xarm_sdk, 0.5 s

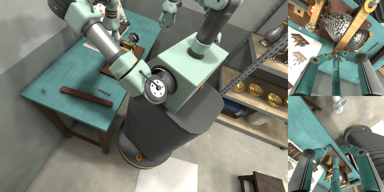R 385 -337 1031, 0 0 -100, -76 65 0, 28, tips 0 -22 147, 19 11 147, -19 11 147. L 482 30 982, 0 0 -100, -100 10 0, 15, tips 0 17 146, 5 -14 147, -13 -7 144. Base. Camera -83 478 1522, 27 -50 -83, -71 -68 18
right.set_servo_cartesian([385.3, -337.4, 1030.5, -179.8, 0.1, -130.3])
right.set_gripper_position(166)
right.move_thumb(0.0, -21.7, 146.8)
right.move_index(19.0, 11.0, 146.6)
right.move_middle(-19.2, 10.5, 146.8)
left.set_servo_cartesian([482.3, 30.4, 982.1, -179.9, 0.2, -95.5])
left.set_gripper_position(92)
left.move_thumb(0.0, 17.1, 146.1)
left.move_index(5.5, -14.0, 147.0)
left.move_middle(-13.1, -7.0, 144.2)
base.move(0.0, 0.0, 0.0)

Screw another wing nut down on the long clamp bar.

right.set_servo_cartesian([385.6, -337.8, 1030.2, -179.7, 0.0, -130.3])
right.move_thumb(0.0, -21.4, 146.1)
right.move_index(18.2, 10.3, 146.4)
right.move_middle(-18.8, 11.0, 146.8)
left.set_servo_cartesian([482.2, 30.6, 981.9, -180.1, 0.3, -94.8])
left.set_gripper_position(164)
left.move_thumb(0.0, 21.0, 146.1)
left.move_index(18.8, -11.5, 146.8)
left.move_middle(-19.1, -10.0, 145.2)
